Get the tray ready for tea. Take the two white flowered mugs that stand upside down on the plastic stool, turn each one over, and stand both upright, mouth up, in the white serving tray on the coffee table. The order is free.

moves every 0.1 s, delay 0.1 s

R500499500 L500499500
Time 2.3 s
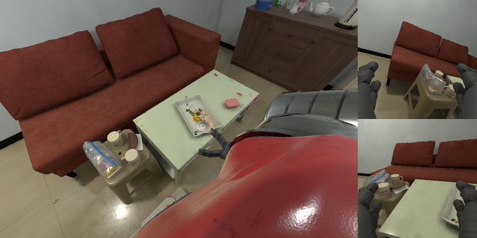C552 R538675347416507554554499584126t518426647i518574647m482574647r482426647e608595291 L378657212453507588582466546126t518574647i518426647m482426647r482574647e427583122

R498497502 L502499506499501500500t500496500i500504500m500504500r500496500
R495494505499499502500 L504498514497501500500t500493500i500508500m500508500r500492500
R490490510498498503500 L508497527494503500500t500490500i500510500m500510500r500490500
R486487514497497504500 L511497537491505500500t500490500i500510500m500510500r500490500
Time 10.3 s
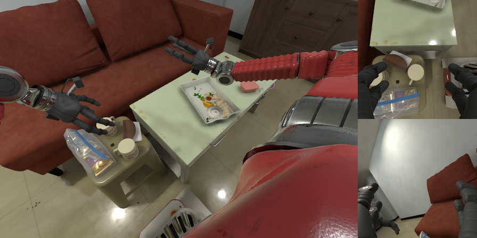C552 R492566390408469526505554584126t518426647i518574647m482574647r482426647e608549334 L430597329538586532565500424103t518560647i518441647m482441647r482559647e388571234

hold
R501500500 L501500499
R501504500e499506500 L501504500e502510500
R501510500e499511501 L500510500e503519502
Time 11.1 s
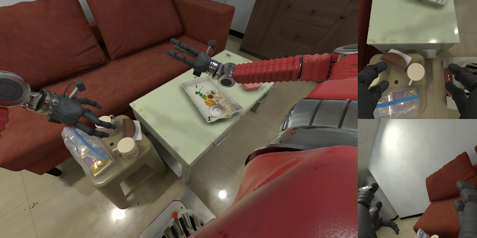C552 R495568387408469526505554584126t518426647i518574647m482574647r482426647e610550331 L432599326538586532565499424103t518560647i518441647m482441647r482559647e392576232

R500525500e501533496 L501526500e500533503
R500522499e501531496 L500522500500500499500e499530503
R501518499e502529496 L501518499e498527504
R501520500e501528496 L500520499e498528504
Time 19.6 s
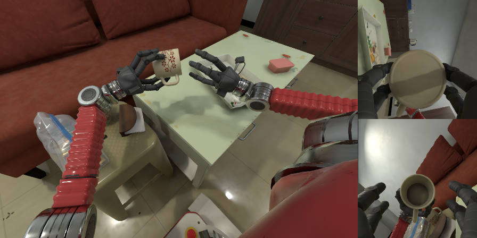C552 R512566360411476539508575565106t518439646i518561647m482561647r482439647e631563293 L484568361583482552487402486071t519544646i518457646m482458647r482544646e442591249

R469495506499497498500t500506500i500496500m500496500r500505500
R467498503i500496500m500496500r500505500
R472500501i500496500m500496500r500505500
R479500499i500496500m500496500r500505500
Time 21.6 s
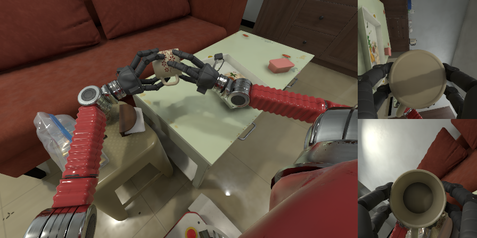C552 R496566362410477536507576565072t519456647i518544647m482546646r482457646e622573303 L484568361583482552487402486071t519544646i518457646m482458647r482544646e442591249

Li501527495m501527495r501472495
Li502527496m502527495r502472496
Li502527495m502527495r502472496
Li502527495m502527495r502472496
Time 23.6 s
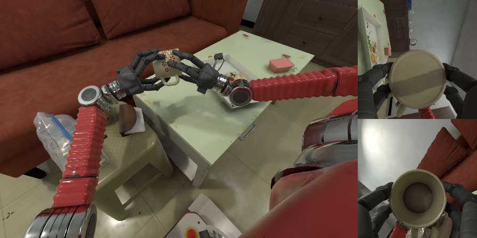C552 R496566362409478536507576565071t519457647i518544647m482546647r482457646e621546319 L484568361583482552487402486071t519544646i518457647m482458647r482544646e442590249

Re497488507 Li502527495m502527495r502472495
Lt499492500i501514499m501514499r501486499
L501497499t501500500i500500501m500500501r500499500
R501497499 Lt500501500i500499500m500499500r500501500e494500499
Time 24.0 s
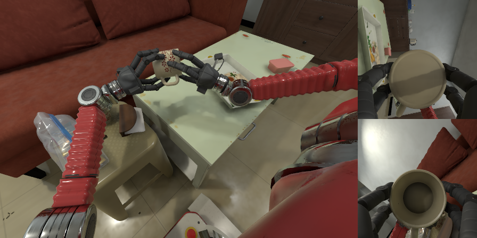C552 R496566362409477536507576565071t519457647i518544647m482546646r482457646e620544321 L484568361583482552487402486073t519545647i518456647m482456647r482544646e442590249

R501496499 L501496499
R500496499 L500496500t500501499i500501499m500500499r500501500
R500496500 Lt500501500i500500499r500501500
R503496501e502499498 L497498499t500505500i500496500m500496500r500505500
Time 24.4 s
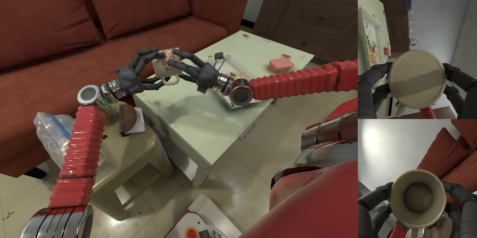C552 R496565362409477536507576565071t519457647i518544647m482546647r482457646e621544320 L484567361583482552487402486076t519546646i518454646m482455646r482546646e440590249

R508497503499500500500e505500493 L490499498t500508500i500491500m500491500r500509500e492499498
R515497507499501497500e511502484 L482501497501500502500t500510500i500489500m500488500r500511500
R521498513498503494500 L474503496501501505500t500510500i500489500m500488500r500511500
R525497519497505490500 L470503495502502509500i500493500m500493500r500507500
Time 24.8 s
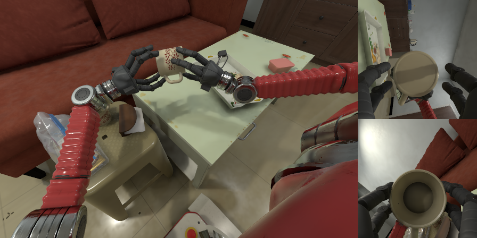C552 R501565365409482538511577563071t519457647i518544647m482546647r482457646e625544314 L477568360584484552490402485098t519557646i518443646m482443647r482557647e436589248

R528498523496506486500 L468503494504502515500
R529499525496507484500 L469503493504503519500i500499500r500501500
R530500526495507483500 L470503493504504520500
R528500526495507484500 L471503494504504519500
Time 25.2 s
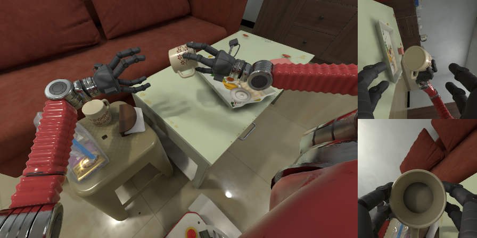C552 R512566375412504546534575557071t519457647i518544647m482546647r482457646e631543304 L464570357588502548512403480104t519560646i518440647m482440647r482560647e425581249

R524500523496507486500 L475503494504503516500
R522500521497506488500 L478503494503502515500
R521499520497506488500 L479503494503502515500
R520500521496506487500 L478502494503503515500
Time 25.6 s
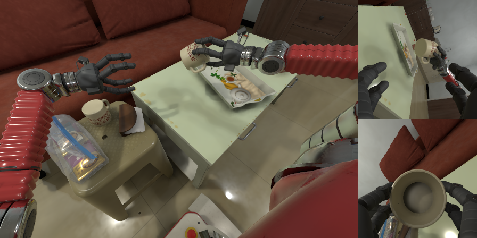C552 R522568384419524553553570549071t519457647i518544647m482546647r482457646e632532303 L455573355587519545533409474104t519560646i518440647m482440647r482560647e418575249

R521500522496506487500e500503500 L478504494503503515500
R524501524496505485500e500513501 L475504493504503517500
R526502526496506484500e498517504 L473505492504503519500
R527503528495507483500e495514510 L471504491505504520500
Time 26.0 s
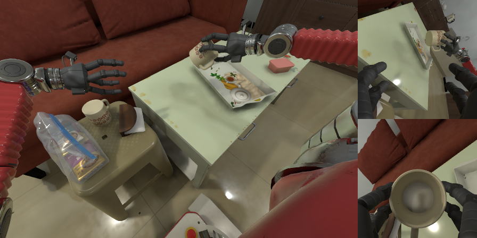C552 R531570395431544557570559540071t519457647i518544647m482546647r482457646e631535304 L444575352582537543552421468104t519560646i518440647m482440647r482560647e412569248

R526505528495508483500e492512515 L472507491504504520500
R525504528495508483500e490510519 L472504491504504520500
R526507528495508482500e488508521 L472507491504503520500
R525509528495507482500e487503522 L471509492505503520500
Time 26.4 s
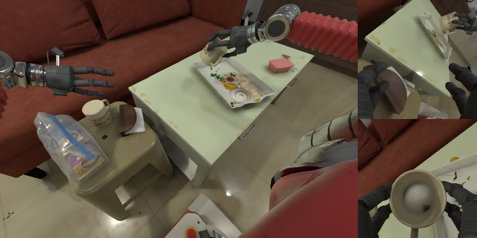C552 R542574407450563560586543528071t519457647i518544647m482546647r482457646e627540311 L432580349572556542570440461104t519560646i518440647m482440647r482560647e406564246

R525511527495507482500 L472509491505504520500
R523512526496508483500 L474507491504504519500
R521515525496508482500 L474509491504504520500
R516517520495507482500 L475512492504503520500
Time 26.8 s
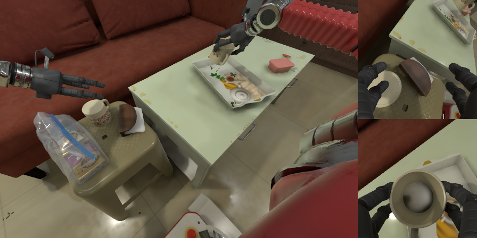C552 R553580417474577559597521516071t519457647i518544647m482546647r482457647e621537320 L420584345556571542581464454104t519560646i518440647m482440647r482560647e401561242

R512517515495507483500 L475512492504503520500
R507514508496506487500 L480513493504504520500
R503510503498505490500 L485512495504504519500
R501504500 L492510497504503515500
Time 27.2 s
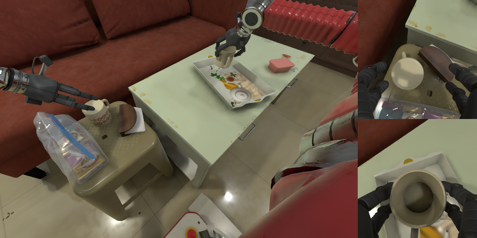C552 R557587422495583555600502507071t519457647i518544647m482546647r482457647e615536328 L411591343536582544585491448104t519560646i518440647m482440647r482560647e397562237

L497507499503502511500
R501498499500500500500 L500504500
hold
hold
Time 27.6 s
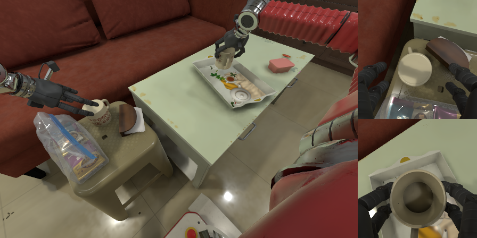C552 R557588422496583555600500506071t519457647i518544647m482546647r482457647e614536328 L410593343529584546584500446104t519560646i518440647m482440647r482560647e397563236

hold
R500506501499500500500 L503508506t499497500i500502500m500502500r500498500
R500516502 L505519513t499494500i500505500m500505500r500495500
R500524502498500500500 L506530514i500505500
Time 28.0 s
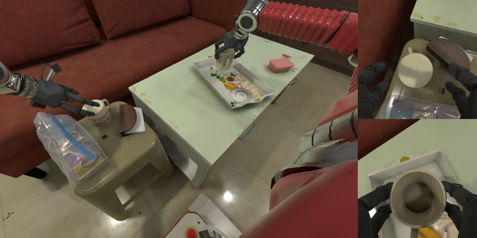C552 R557591422497584554600500506071t519457647i518544647m482546647r482457647e613536329 L411597345529584546584500446100t518558646i518442647m482442647r482558647e399564238

R500524501 L504532510i500505500m500505500r500495500
R500519501499500500500 L502527504t500498500i500504500r500496500
R501515500 L501520501
R500508499 L500509500t500502500i500502500m500502500
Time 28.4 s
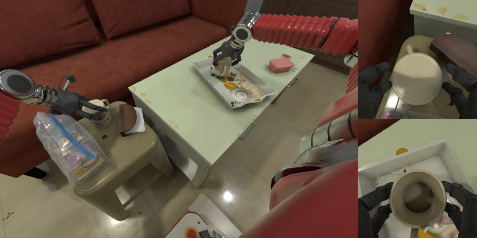C552 R556600423497585553600500506071t519457647i518544647m482546647r482457647e612536331 L412609348529584546584500446091t518554646i518447646m482447647r482553647e403568240

R501504499 Lt500496501i500509501m500509501r500491501
R500501499 L501498500t501500500i500500501m500501500r500499500
Lt500498500i500498500r500501500
hold
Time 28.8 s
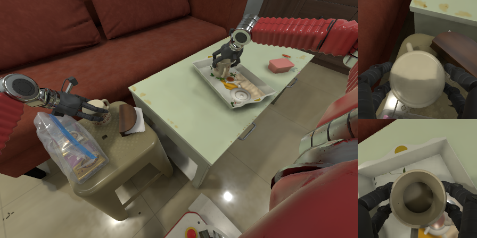C552 R556601423496585553600500506071t519457646i518544646m482546647r482457647e612536331 L412610348529584546584500446088t519553647i518449647m482450647r482550647e403568240

Lm500498500
R501502500t500513499i501480498m501480498r501521497 Lt500498500i500501500m500502500r500499500
R501501500t500504500i500493500m500493500r500507500 Lt500495500i500504500m500505500r500496500
Rt500499500i500501500m500501500r500499500 Lt500494500
R501500499 Li500504500m500505500r500496500
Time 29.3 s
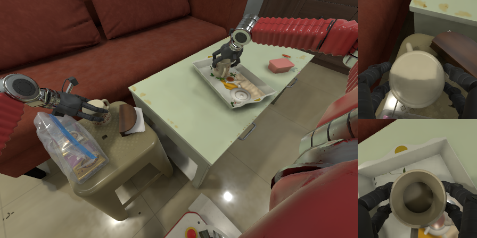C552 R556601423496585553600500506074t519455647i518545647m482547647r482456647e612536331 L412610348529584546584500446082t518548647i518450647m482452647r482549647e403568240

R501499499t500499500 Li500504500m500505500r500496500
R501498499i500501500m500501500r500499500 Li500505500m500505500r500496500
R501496500t500497500i500502500m500503500r500497500 Lt500498500i500505500m500499500r500495500
R500492500t500493500i500507500m500507500r500492500 Lt500497500i500505500m500499500r500501500
R500485500t500490500i500509500m500509500r500490500 Lt500499500i500504500m500505500r500496500
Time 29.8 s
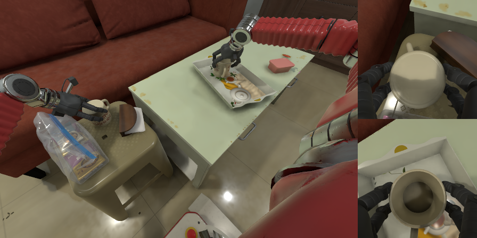C552 R557601423497585553600500506079t519453647i518547647m482549647r482453647e612536331 L412610348529584546584500446076t518546647i518454647m482454647r482546647e403568240

R500477499499500500500t500490500i500511500m500510500r500489500 Lt500492500i500515499m500516499r500485499
R501471499498500501500t500491500i500509500m500509500r500491500 Lt500485499i500525497m500525497r500475497
R501465499495499503500m500505500r500494500 Lt500482498i500527495m500527495r500472495
R501463499491500505500m500501500
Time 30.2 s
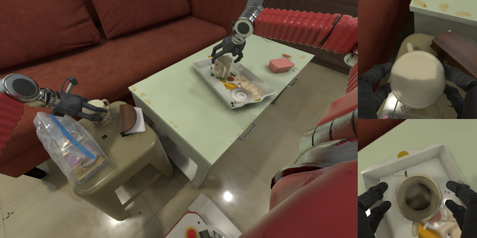C552 R557592423496586551600501506103t519440647i518559647m482561647r482441647e613535330 L412610348529584546584500446072t518545647i518457647m482457647r482545647e403568240

R501460498487500508500 L501493499
R501460497484500510500 L503486499502500500500
R501460494483499511500 L509475498506502498500
R499462491483499510500 L517468497510503497500e490504485
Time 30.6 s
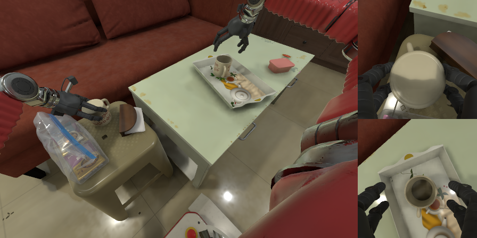C552 R557576421485593534599514505106t519439647i518560647m482561647r482439647e609532333 L413607348529583547584501446072t518544647i518457647m482457647r482545646e402568238

R498465486484500510500 L527464495515504496500e489510480
R497469481484500510500 L537463493518506495500
R494476474483500510500 L544466492519507494500
R492485470483500510500 L547470493519506494500
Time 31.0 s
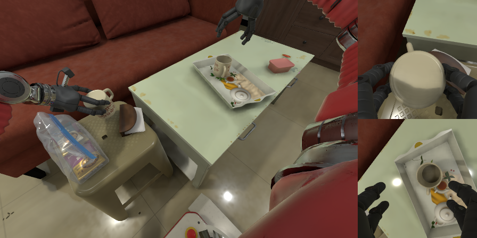C552 R555563415471595512596529501106t519439647i518561647m482561647r482439647e606529336 L425593347538569561581508441072t518544647i518457647m482457647r482545646e399574230

R489492467483500511500 L551473492519506494500
R489497466483499511500 L550474492519506494500
R488501467483499510500 L550476493519506495500
R487502467483500510500 L551478493519506495500
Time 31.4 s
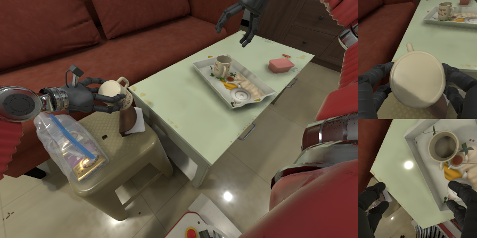C552 R550561401457590490590542493106t519439647i518561647m482561647r482439647e608531334 L445582344548548574577518438072t518544647i518457647m482457647r482545646e403585226

R486502466483500510500 L553478492520506494500e518524494
R486501467483499511500 L552480492520506494500
R485501467483499511500 L553481493520507494500
R484500468483500511500 L553482493519507495500
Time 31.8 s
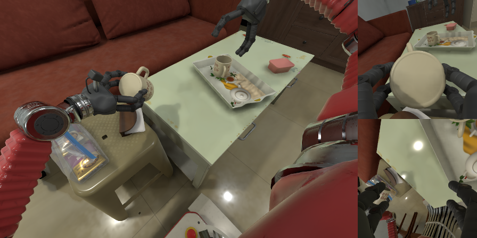C552 R544562387445578469584552482106t519439647i518561647m482561647r482439647e611533332 L467574341557523579573529439072t518544647i518457647m482457647r482545646e411594224

R484500467483500511500 L555482493519506494500
R483500467483499511500 L555483493519506494500
R484499468483499510500 L553484493519506494500
R483497469484499510500 L552484493519506495500
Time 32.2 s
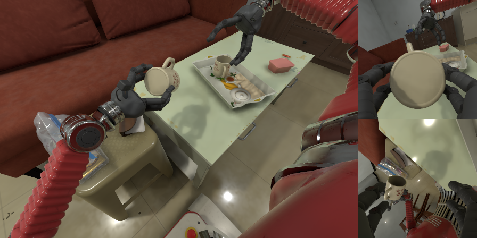C552 R536562373435559453575558469106t519439647i518561647m482561647r482439647e614536329 L489566339565497576571540442072t518544647i518457647m482457647r482545646e422602225

R486497474485500510500 L544487494517506496500
R490498481487500508500 L532490496515505496500e516504507
R492498485488500507500 L525493498513504496500e533515502
R493498487490500507500 L523493497512504497500
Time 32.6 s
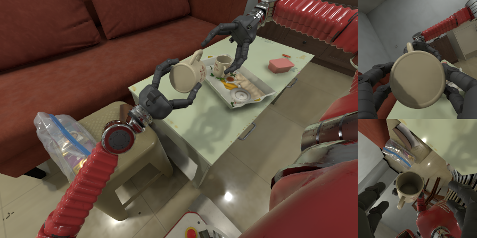C552 R531561363429540442568559457106t519439647i518561647m482561647r482439647e616537327 L505561337569476568570548447071t518544647i518457647m482457647r482545646e431605228

R495498490492500506500 L517493497510503498500
R498498494 L509495498506501498500
hold
L501497499501500500500
